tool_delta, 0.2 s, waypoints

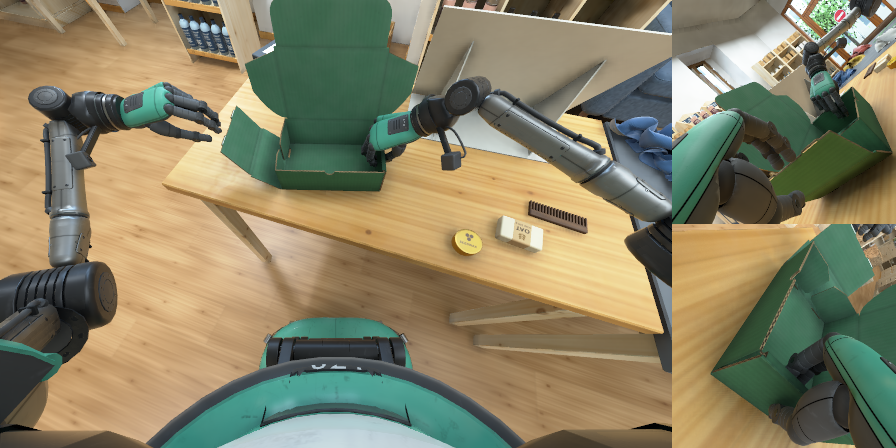R 106 418 381, 1 97 26, -100 -1 5, 3, tips 14 37 124, 23 55 124, 6 56 123, -10 43 55, -22 42 51. L -267 337 386, 65 72 25, -74 67 -2, 29, tips 15 -25 124, 24 -69 126, 6 -69 125, -10 -40 66, -21 -39 60. Base. Head 0 50. Camera 457, 0 90 45, 100 0 0

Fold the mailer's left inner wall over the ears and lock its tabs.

R507497519501503500497t506535481i498485493m499486493r500499501l500500500 L497520517507501499509t500507500i500493500m500493500r500500500l500500500 B500500500 E501500
